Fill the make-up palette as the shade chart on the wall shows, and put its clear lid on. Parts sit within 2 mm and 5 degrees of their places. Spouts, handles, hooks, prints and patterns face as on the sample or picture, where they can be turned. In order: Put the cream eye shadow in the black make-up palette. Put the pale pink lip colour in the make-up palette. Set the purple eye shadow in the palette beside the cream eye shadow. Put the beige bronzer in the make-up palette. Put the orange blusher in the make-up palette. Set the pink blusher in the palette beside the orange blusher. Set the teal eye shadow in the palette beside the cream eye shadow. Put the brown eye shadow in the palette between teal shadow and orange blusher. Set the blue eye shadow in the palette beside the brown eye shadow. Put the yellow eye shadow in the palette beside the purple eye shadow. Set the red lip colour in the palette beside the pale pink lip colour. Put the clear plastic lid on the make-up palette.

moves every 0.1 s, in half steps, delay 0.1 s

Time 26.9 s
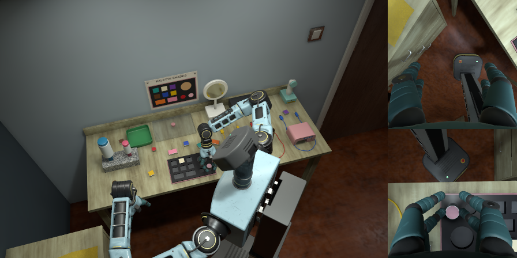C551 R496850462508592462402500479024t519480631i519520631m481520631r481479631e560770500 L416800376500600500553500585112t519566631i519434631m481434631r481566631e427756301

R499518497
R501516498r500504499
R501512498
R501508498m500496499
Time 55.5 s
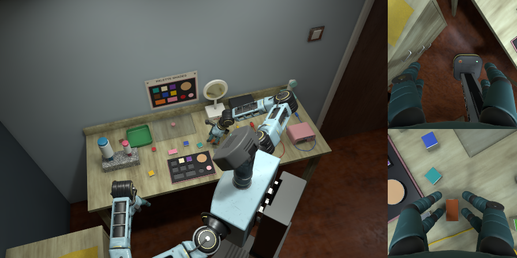C551 R502852512463592511529500596036t519473631i519526631m481526631r481474631e588763490 L416800376500600500553500585112t519566631i519434631m481434631r481566631e427756301

R501524498
hold
hold
R501502498
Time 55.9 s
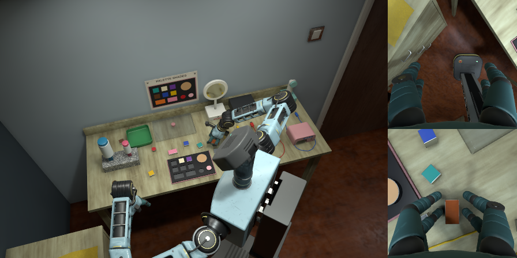C551 R502855512463592511529500596037t519473631i519527631m481527631r481473631e586764491 L416800376500600500553500585112t519566631i519434631m481434631r481566631e427756301

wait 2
Rt500504500i500495500m500495500r500504500
hold
Rt500504500i500495500m500495500r500504500
Rt500501500m500498500r500501500
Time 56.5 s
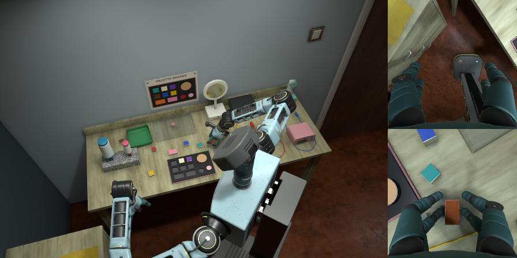C551 R502856512463592511529500596031t519476631i519524631m481524631r481475631e586764491 L416800376500600500553500585112t519566631i519434631m481434631r481566631e427756301

Rt500505499i500491498m500491498r500508499
Rt500510497i500484494m500484494r500516495
Rt500513496i500481492m500480492r500520493
Rt500498501i500506501m500501500r500501500
